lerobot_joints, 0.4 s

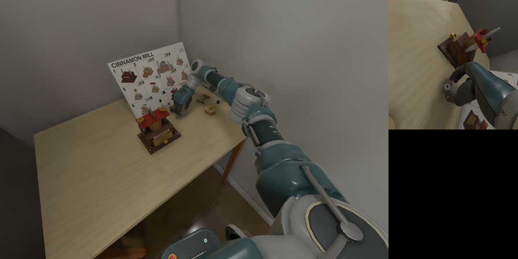R joints 75 29 -73 36 113 -88 -114, 663 -199 36, 19 8 -98, -40 92 0, 34, tips 15 22 124, 23 70 126, 6 72 126, -10 40 67, -22 39 60. Torso joints 677. Base. Camera 125 -34 553, 58 -25 -77, -40 -92 0
{"j1.pos": 75.5, "j2.pos": 28.9, "j3.pos": -73.5, "j4.pos": 35.6, "j5.pos": 113.3, "j6.pos": -87.7, "j7.pos": -114.4, "grip.pos": 35, "thumb_x.pos": 15.1, "thumb_y.pos": 22.1, "thumb_z.pos": 124.3, "index_x.pos": 23.3, "index_y.pos": 70.3, "index_z.pos": 125.8, "middle_x.pos": 6.0, "middle_y.pos": 71.9, "middle_z.pos": 125.5, "ring_x.pos": -9.9, "ring_y.pos": 40.2, "ring_z.pos": 66.5, "little_x.pos": -21.7, "little_y.pos": 39.0, "little_z.pos": 60.1, "t1.pos": 676.7, "forward.pos": 0.0, "left.pos": 0.0, "turn_left.pos": 0.0}

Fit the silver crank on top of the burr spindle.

{"j1.pos": 74.5, "j2.pos": 27.6, "j3.pos": -74.6, "j4.pos": 32.8, "j5.pos": 114.1, "j6.pos": -86.7, "j7.pos": -116.8, "grip.pos": 20, "thumb_x.pos": 15.2, "thumb_y.pos": 28.5, "thumb_z.pos": 124.4, "index_x.pos": 23.3, "index_y.pos": 59.5, "index_z.pos": 125.9, "middle_x.pos": 6.0, "middle_y.pos": 63.7, "middle_z.pos": 125.5, "ring_x.pos": -10.0, "ring_y.pos": 40.2, "ring_z.pos": 65.8, "little_x.pos": -20.7, "little_y.pos": 39.1, "little_z.pos": 59.8, "t1.pos": 676.8, "forward.pos": 0.0, "left.pos": 0.1, "turn_left.pos": 0.0}
